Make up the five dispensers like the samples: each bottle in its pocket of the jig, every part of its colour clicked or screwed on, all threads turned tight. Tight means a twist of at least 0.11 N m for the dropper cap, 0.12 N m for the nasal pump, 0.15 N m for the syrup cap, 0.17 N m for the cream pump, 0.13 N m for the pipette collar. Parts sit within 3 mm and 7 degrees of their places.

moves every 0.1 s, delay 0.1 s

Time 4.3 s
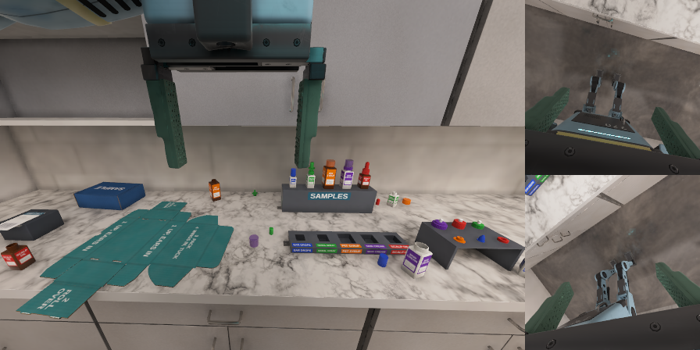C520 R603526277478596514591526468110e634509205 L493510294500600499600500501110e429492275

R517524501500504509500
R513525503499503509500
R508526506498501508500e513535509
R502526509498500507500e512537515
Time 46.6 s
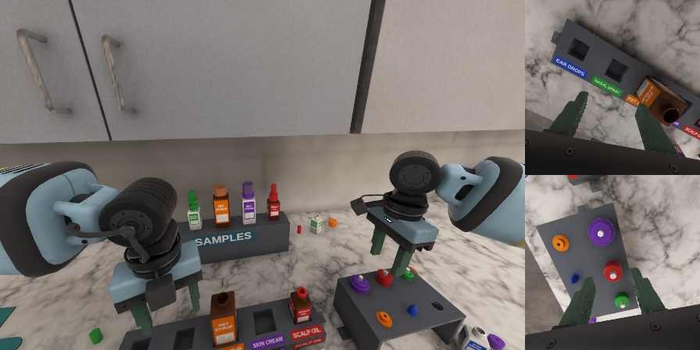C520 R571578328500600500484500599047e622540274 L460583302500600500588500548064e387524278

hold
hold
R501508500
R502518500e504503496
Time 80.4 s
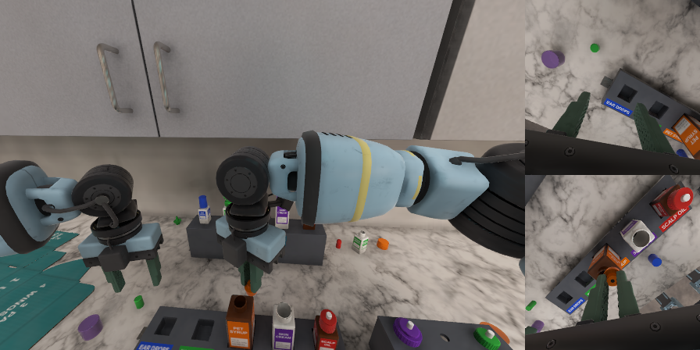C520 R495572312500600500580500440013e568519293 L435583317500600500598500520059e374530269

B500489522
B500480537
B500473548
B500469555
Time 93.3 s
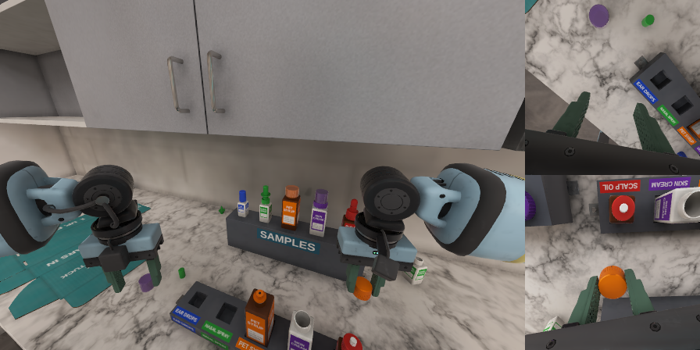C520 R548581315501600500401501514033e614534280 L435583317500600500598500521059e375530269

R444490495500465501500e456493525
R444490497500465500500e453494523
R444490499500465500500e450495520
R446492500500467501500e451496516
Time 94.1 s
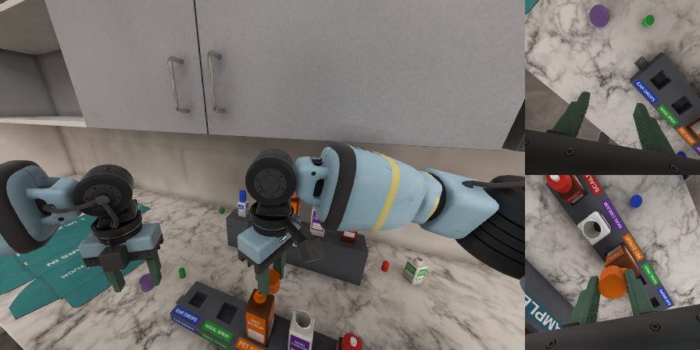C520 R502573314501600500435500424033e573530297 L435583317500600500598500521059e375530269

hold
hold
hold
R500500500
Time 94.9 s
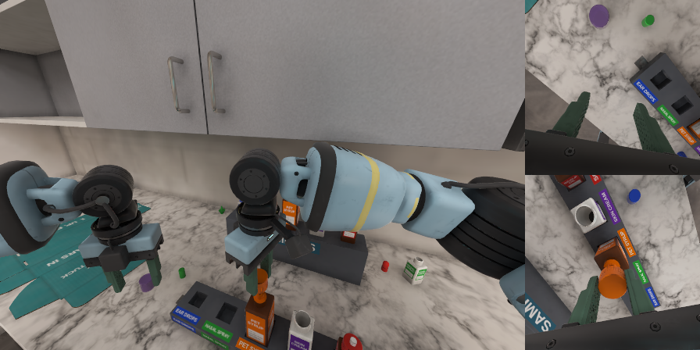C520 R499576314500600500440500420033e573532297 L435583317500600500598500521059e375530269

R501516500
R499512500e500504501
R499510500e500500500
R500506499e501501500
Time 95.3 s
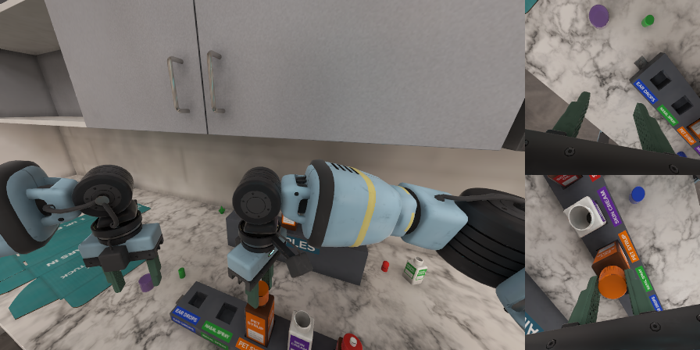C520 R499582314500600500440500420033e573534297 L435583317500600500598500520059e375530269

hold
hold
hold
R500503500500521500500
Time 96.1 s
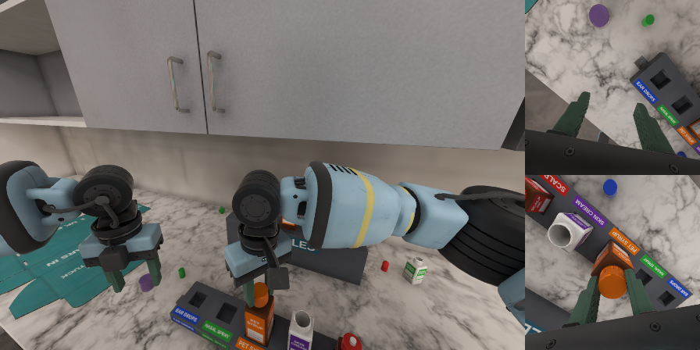C520 R499583314500600500405500467033e573532297 L435583317500600500598500521059e375530269

R498503500500554499500e498491499
R499503501501553500500
R499503501501553500500
R499503501500554500500e499493498
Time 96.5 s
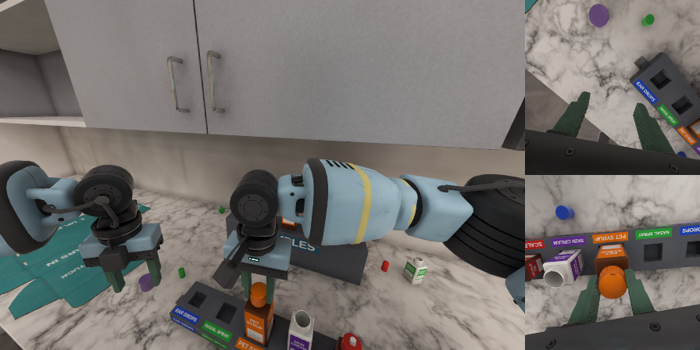C520 R499582314500600500406500535033e573529296 L435583317500600500598500520059e375530269

R499503502500554500500
R499503502501553500500
R500503502501553499500e498490497
R500503502501554500500
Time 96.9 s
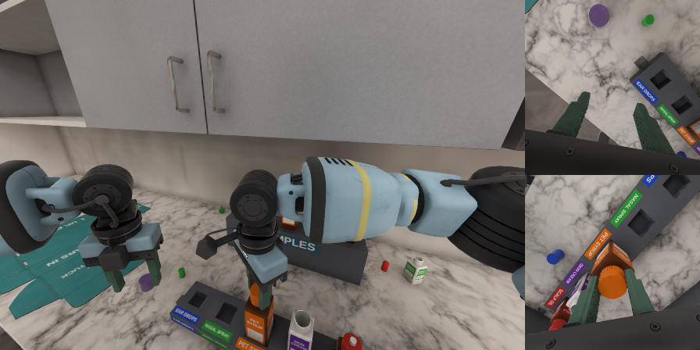C520 R498582314500600500467500594033e572525295 L435583317500600500598500520059e375530270

R501503502501554500500e499491497
R501503502500554500500
R501503502500553500500e498489496
R502503502501553499500
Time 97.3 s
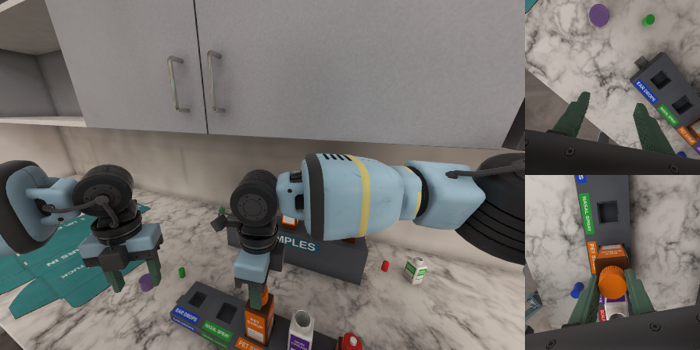C520 R498582315500600500535500594033e572522294 L435583317500600500598500521059e375530270

R502503501501554499500
R502503501500554499500e498488495
R503503501500554499500
R503503500500554499500
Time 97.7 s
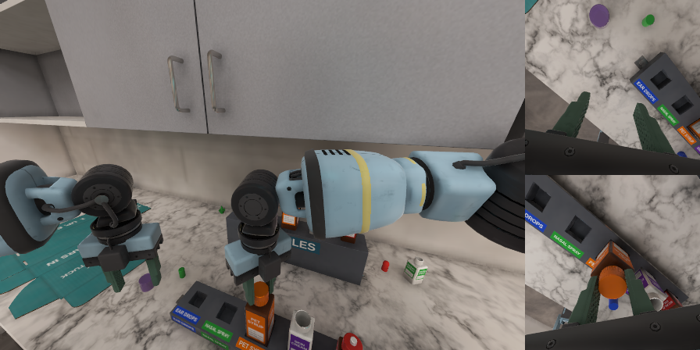C520 R499582315500600500591500542033e571517292 L435583317500600500598500521059e375530269

R502504500501553499500e495485493
R502504500500553499500
R503504499500554499500
R503504499500554499500e494487493
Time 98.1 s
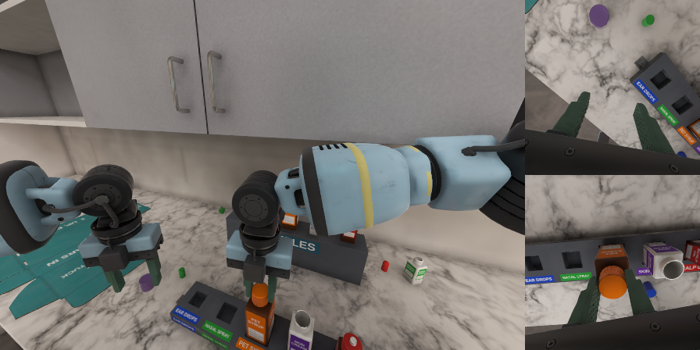C520 R499582315499600500594501466033e570511290 L435583317500600500598500521059e375530270

R503504499500554499500e492484491
R502504499500554499500e490485491
R502504499500550498500e490487492
R502504499500532499500e493492495
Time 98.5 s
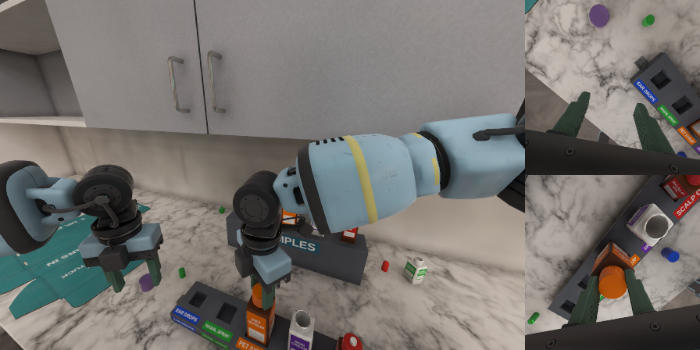C520 R499582314499600501533501406033e566503285 L435583317500600500598500521059e375530269

R502504499500512499500
hold
hold
R502504500499500499512
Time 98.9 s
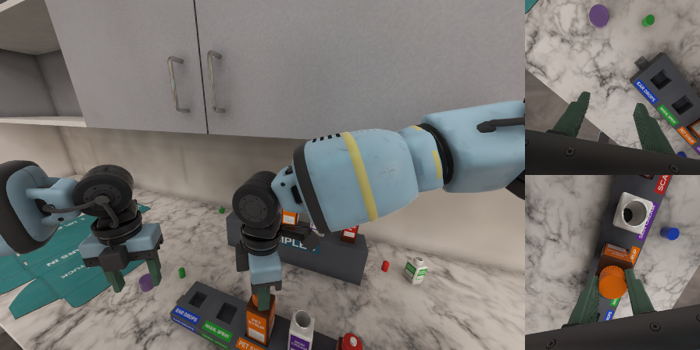C520 R499582314499600501515501401033e566502284 L435583317500600500598500521059e375530269

hold
R501503500
hold
R499499500500489500500
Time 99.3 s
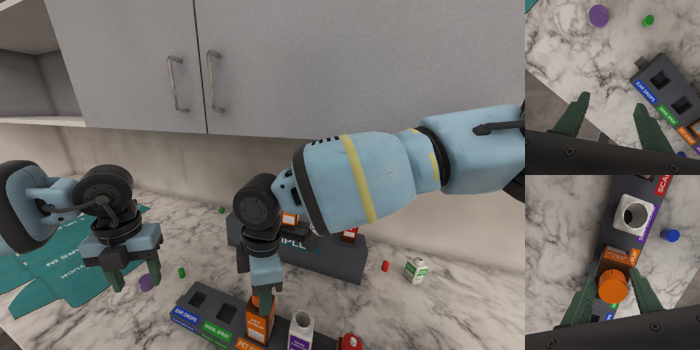C520 R500583314500600500515500401045e566503285 L435583317500600500598500521059e375530269

R499499500500468500500
R500500501500452500500e507513508
R500500501499447500500
R500500501499447500500e506514508
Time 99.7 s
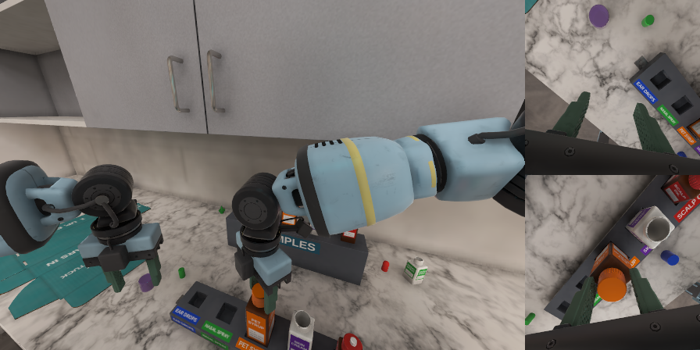C520 R499583314500600500561500421045e567506287 L435583317500600500598500521059e375530269

R499500501499448500500
R499500501500448500500e506514507
R499500501499447501500e504512506
R499500501499447500500
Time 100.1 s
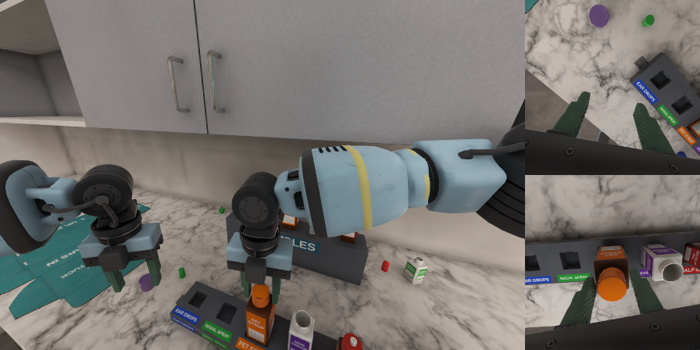C520 R499583315500600500599500487045e570513290 L435583317500600500598500521059e375530269

R498500500500447500500
R498500500500447500500e502514506
R499500500499448500500
R499500500499448500500e501510504
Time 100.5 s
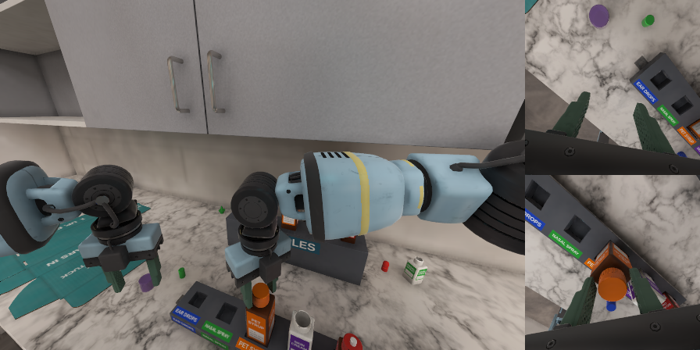C520 R499583315500600500579499561045e571518293 L435583317500600500598500521059e375530269

R498500499499447500500
R498499499500447500500e502509503
R499500499500447500500
R500500499499448500500e501509503
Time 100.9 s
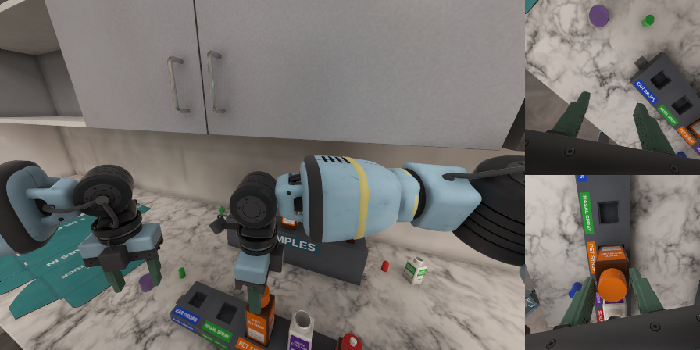C520 R498583315500600501513499599045e572523295 L435583317500600500598500521059e375530269

R500501499499447500500
R500500499500447500500e501507502
R500500499500447500500
R500499499499448500500e501507502
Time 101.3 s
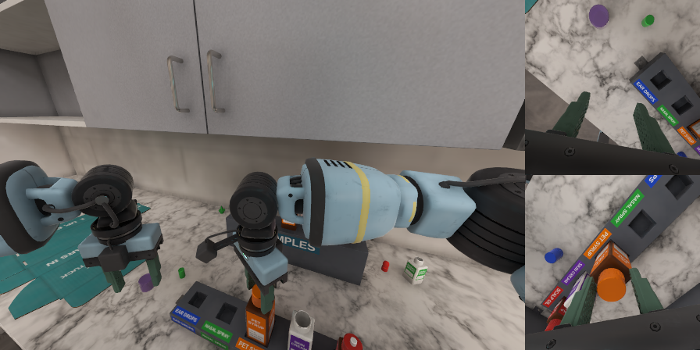C520 R498583314500600500439500579045e572527296 L435583317500600500598500520059e375530269

R500499499499448500500
R500500499500447500500
R500501499500447500500e502509502
R501500500500448500500
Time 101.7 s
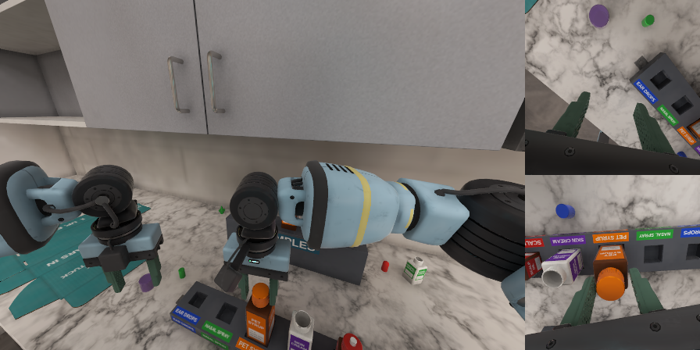C520 R498583314500600500401500514045e573531297 L435583317500600500598500521059e375530269

R501500500499447500500e501505501
R501500500499447500500
R501500500500448500500
R501500500500459500500e501505501
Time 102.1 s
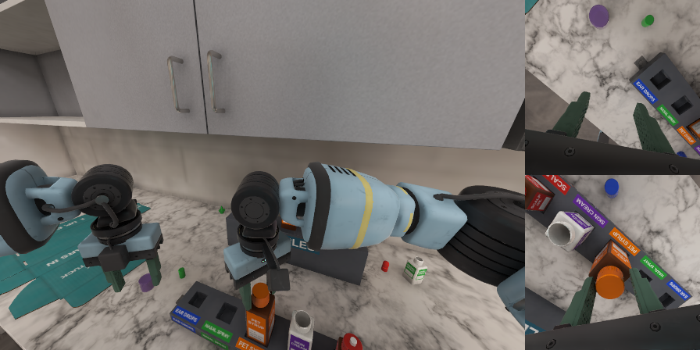C520 R499583314501600500426501433045e573535298 L435583317500600500598500521059e375530269

R500500500500480500500
R500500500500495500500
hold
hold
R500500500500500500485
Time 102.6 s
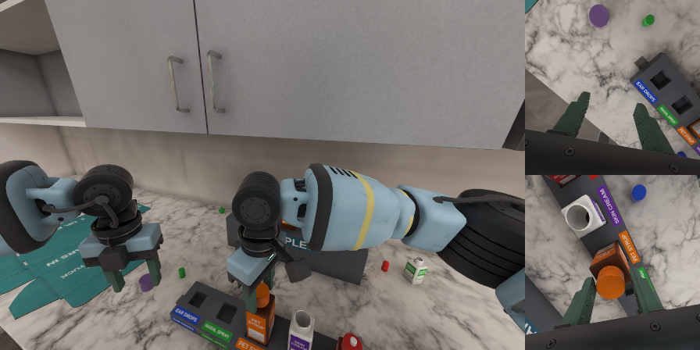C520 R499583314500600500439501420045e573535298 L435583317500600500598500521059e375530269

hold
hold
hold
R500500500500512500500
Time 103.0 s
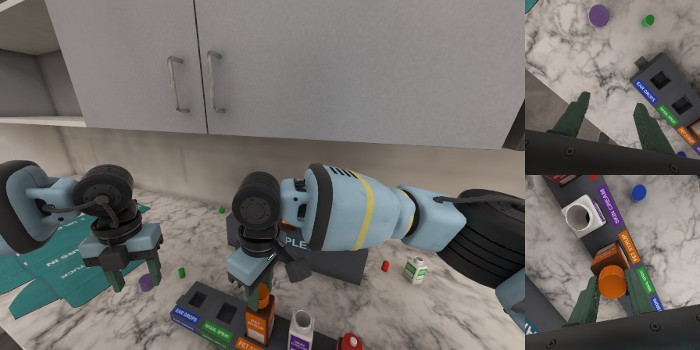C520 R499583314500600500439501420033e573535298 L435583317500600500598500521059e375530269

R499500500500532500496
R499501500500547500500e499494499
R499501500500552500500
R499501500500553500500e500491498
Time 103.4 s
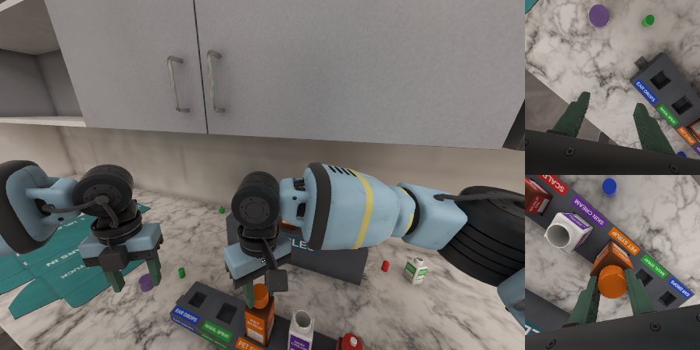C520 R499583314500600500409500460033e573534297 L435583317500600500598500521059e375530269

R499501500500553500500
R499501500500553500500
R499501500500553500500e498493499
R499502501500553500500
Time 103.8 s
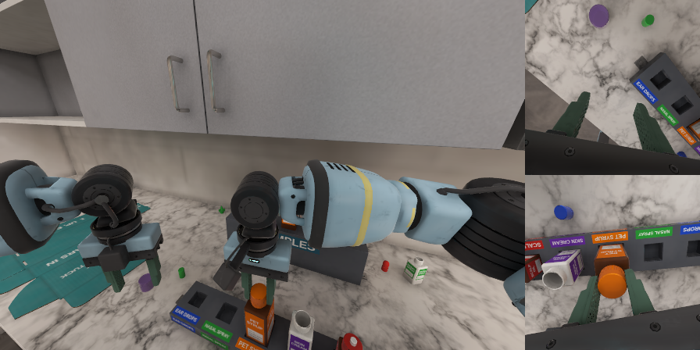C520 R499583314500600500411500545033e573530296 L435583317500600500598500521059e375530269

R499502501500553500500e497492498
R499502501500553500500
R500502501500553500500e499490497
R500502501501552500500
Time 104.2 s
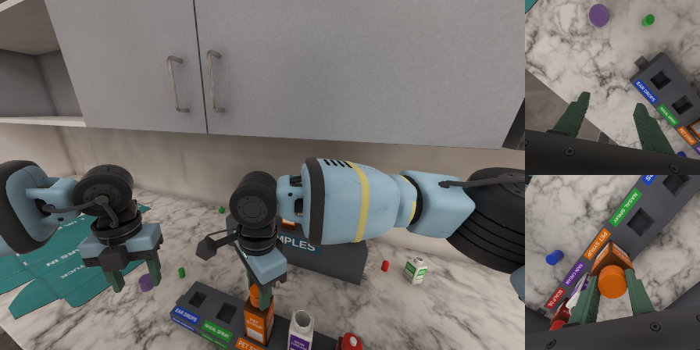C520 R498583314500600500460500591033e572527296 L435583317500600500598500521059e375530269

R500502501501553500500
R500502501501553500500e499491497
R501502501500553500500
R501502501500553500500e501490496
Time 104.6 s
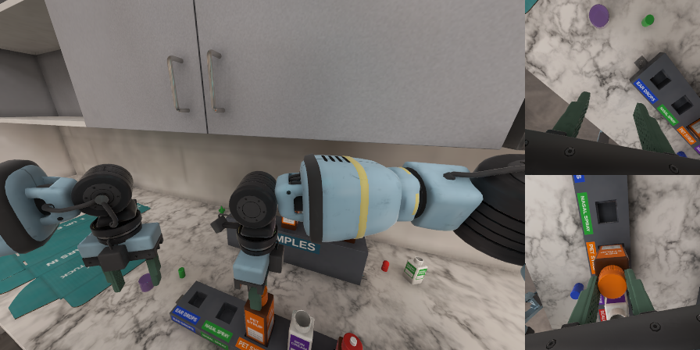C520 R498583314501600500536500593033e572523295 L435583317500600500598500521059e375530269

R502502501501552500500
R502502501501553500500e499490496
R502503501501553500500e498488495
R502503501500553500500
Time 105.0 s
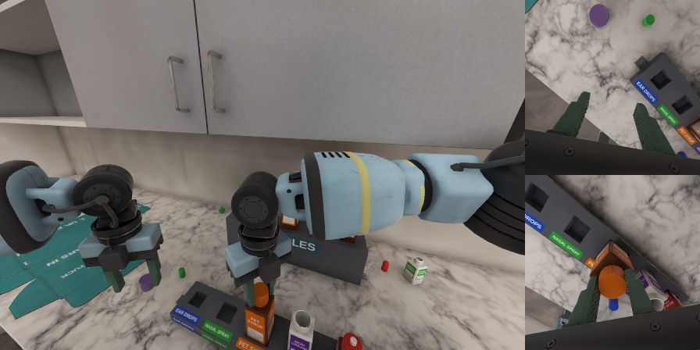C520 R499583315500600500591500541033e571518293 L435583317500600500598500521059e375530269

R502503501500553499500e496488495
R502503501500553499500
R502503500501552499500e495486493
R502503500501553499500
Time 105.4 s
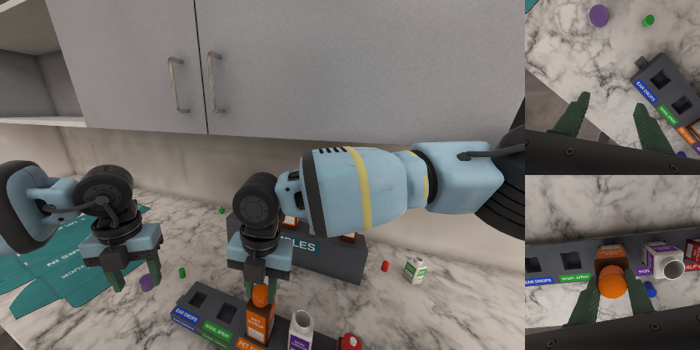C520 R499583315499600500594500465033e570513291 L435583317500600500598500521059e375530269

R503503500501553499500
R503503500500553499500e493485492
R502503499500553499500
R502503499500541499500
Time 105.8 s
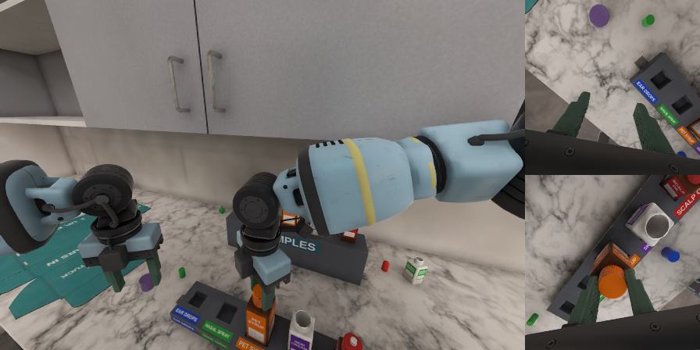C520 R499583314499600500541500409033e568507287 L435583317500600500598500521059e375530269

R502503500500520499500
R502503500
hold
hold
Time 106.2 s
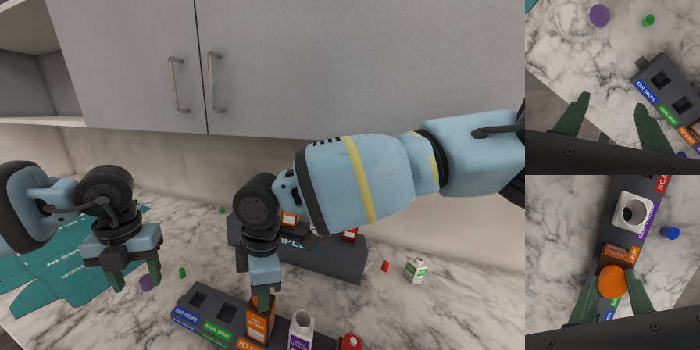C520 R499583314499600500515500401033e567504286 L435583317500600500598500521059e375530269

R502503500500500499512
hold
R501502500500499499500
hold
R500500500500488500500
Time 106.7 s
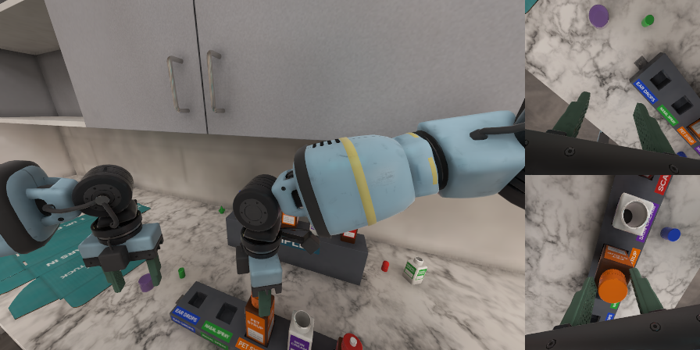C520 R500584314500600500515500401045e566504286 L435583317500600500598500521059e375530269

R500500500500469500500e504507504
R500500501499455500500
R500499501499450500500e506512507
R499499502499450500500
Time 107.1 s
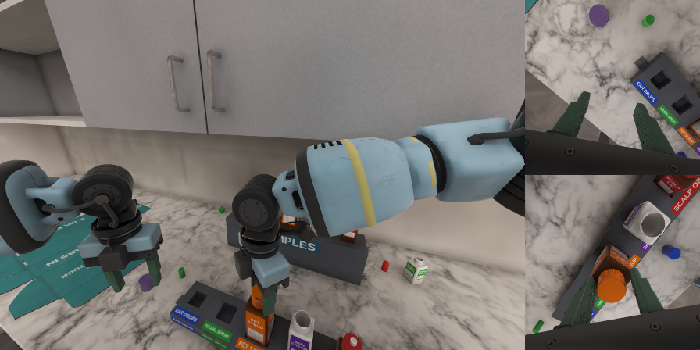C520 R500584314500600500552500414045e568507287 L435583317500600500598500520059e375530269

R499500501500449500500
R499501501500450501500e505514507
R499499501499450501500
R499499500499450500500e503511505
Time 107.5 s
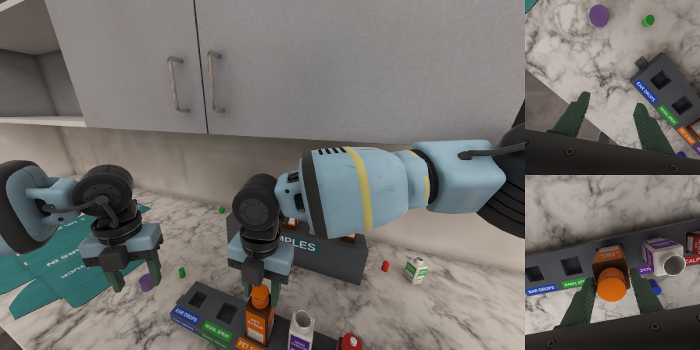C520 R499584315500600500598500481045e571514291 L435583317500600500598500521059e375530269

R499500500500449500500
R498500500500449500500
R499500500499450500500e501512505
R499500500499450500500
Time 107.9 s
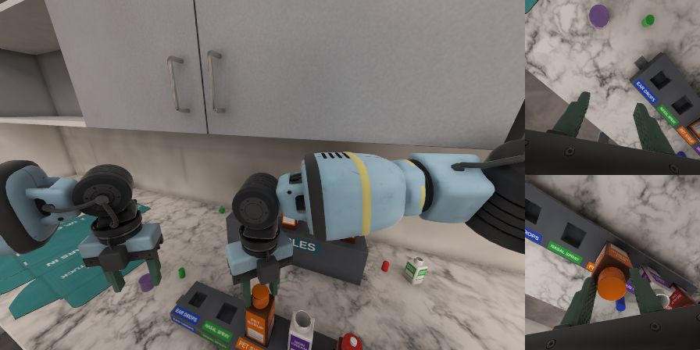C520 R499584315500600500589500545045e572519293 L435583317500600500598500521059e375530269

R499500500500450500500e501508503
R499500500500461500500
R499500500500481500500
R500500500500495500500
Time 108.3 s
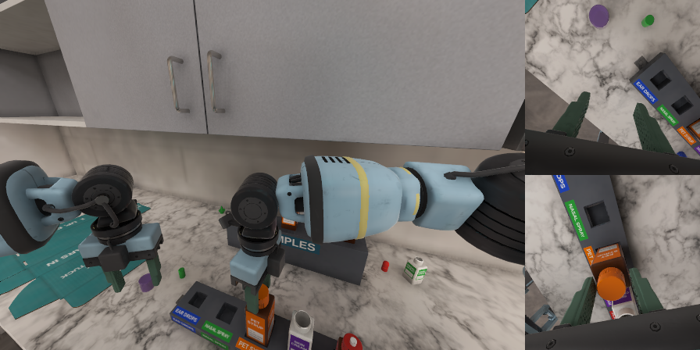C520 R499584315500600500540500591045e572522294 L435583317500600500598500521059e375530269

hold
hold
R500500500500500500485
hold
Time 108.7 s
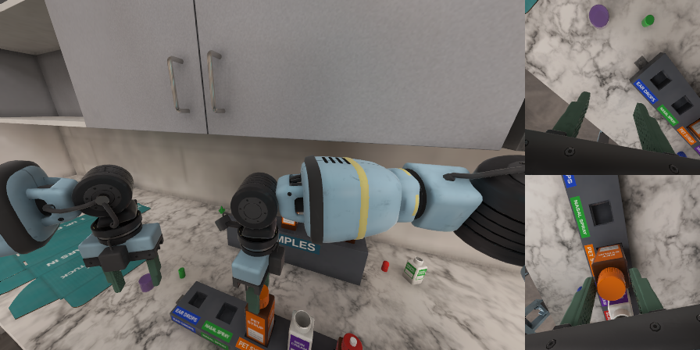C520 R499584315500600500536500593045e572523295 L435583317500600500598500521059e375530269

hold
hold
R500501500500511500500
R500501500500531500495e498494498
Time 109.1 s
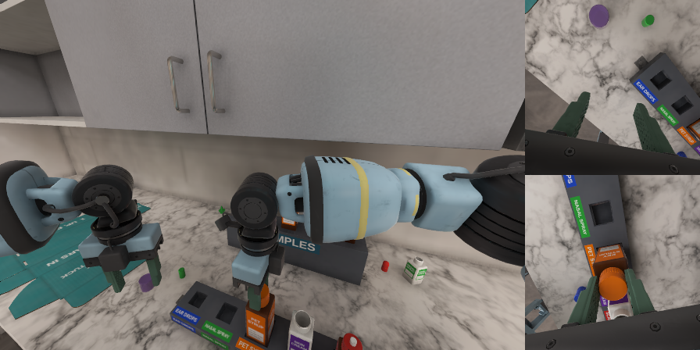C520 R499584315500600500536500593033e572523295 L435583317500600500598500521059e375530269

R501501500500544500500
R501502500500548500500e500490496
R502502500501549500500
R502502500501550500500e498488495
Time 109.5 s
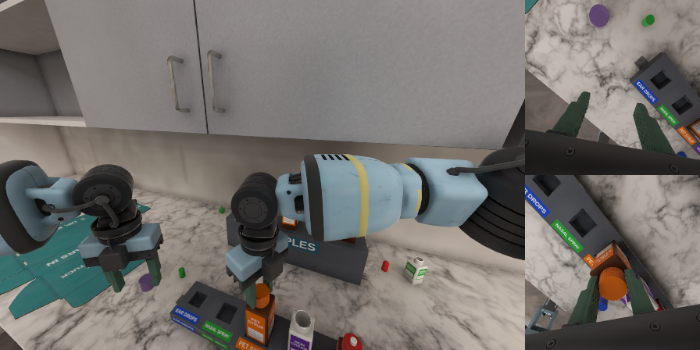C520 R499584315500600500580500560033e572519293 L435583317500600500598500520059e375530269

R502502500500549500500
R502502500500549500500
R502502500500549499500e496487494
R501502500501549499500
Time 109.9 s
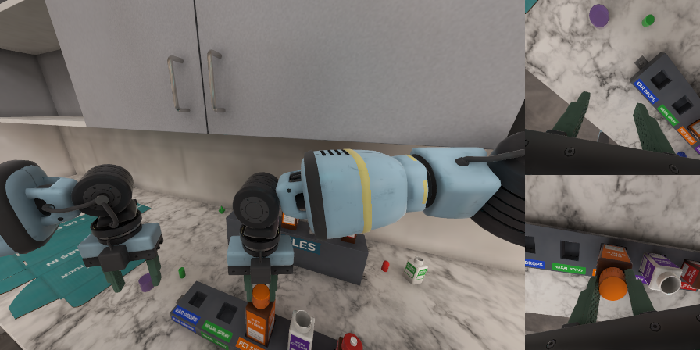C520 R499583315500600500600500491033e571515291 L435583317500600500598500520059e375530269

R501502499501550499500
R502502499501551499500e494486493
R503502500500550499500
R503501499500550499500e491485492
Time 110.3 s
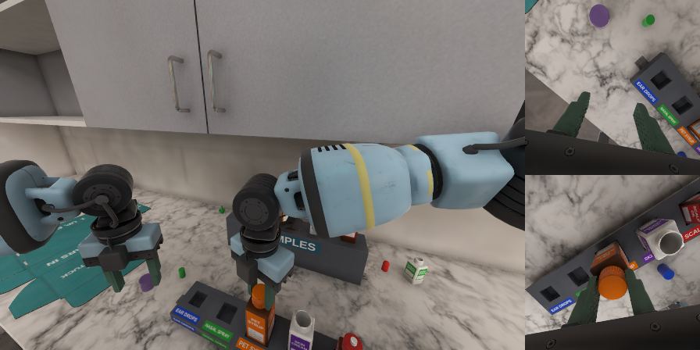C520 R499584314499600501569501427034e569509289 L435583317500600500598500521059e375530269

R502501498500540499500
R500501498500520499500
R500501499
hold
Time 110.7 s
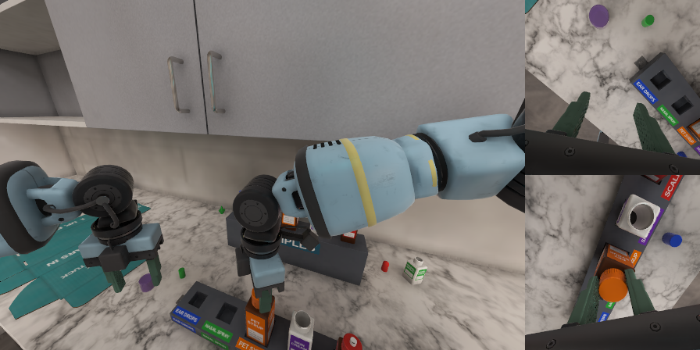C520 R500584314500600501523501403033e567505286 L435583317500600500598500521059e375530269

hold
R501501499499501500518
hold
R500500500
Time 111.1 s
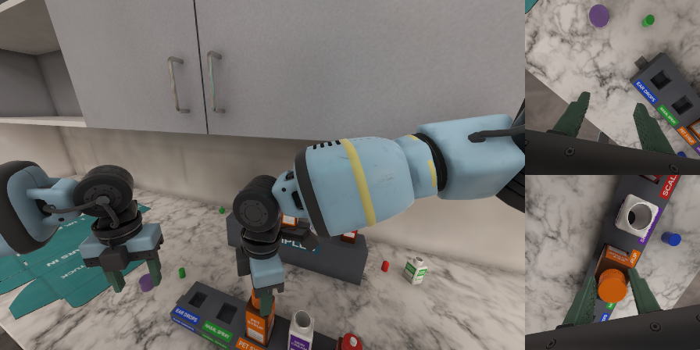C520 R500584314500600500522500402049e567505286 L435583317500600500598500520059e375530269

hold
R499494500
R500484500
R504481501500499500500
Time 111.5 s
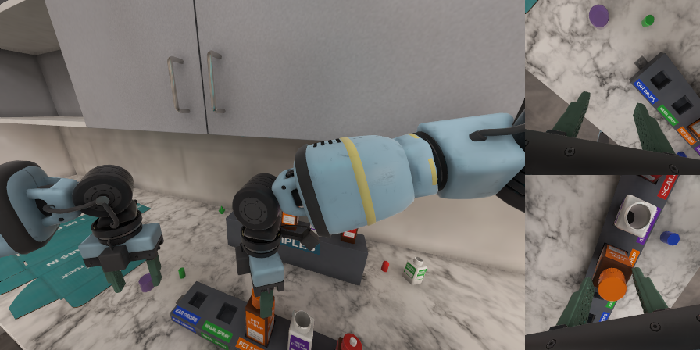C520 R500581314500600500521500402051e567504285 L435583317500600500598500521059e375530269

R511487502
R522496505500498499500e517496495
R535503508500497499500
R543508509500496499500
